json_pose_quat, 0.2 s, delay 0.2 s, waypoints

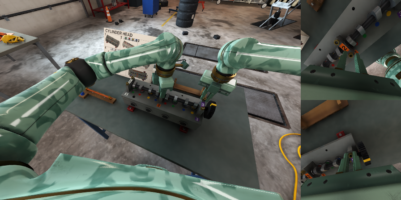R 449 -196 168, 0 0 -100, -43 -90 0, 12. L 447 4 168, 0 0 -100, -96 -29 0, 24. Base. Camera 133 11 531, 59 9 -80, 15 -99 0
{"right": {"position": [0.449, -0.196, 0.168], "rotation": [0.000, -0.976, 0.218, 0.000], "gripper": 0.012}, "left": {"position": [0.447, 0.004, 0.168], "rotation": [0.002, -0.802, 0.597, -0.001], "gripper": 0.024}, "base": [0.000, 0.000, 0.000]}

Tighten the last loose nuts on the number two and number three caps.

{"right": {"position": [0.450, -0.197, 0.168], "rotation": [0.000, -0.907, 0.421, 0.001], "gripper": 0.024}, "left": {"position": [0.446, 0.005, 0.168], "rotation": [0.003, -0.987, 0.159, 0.001]}}
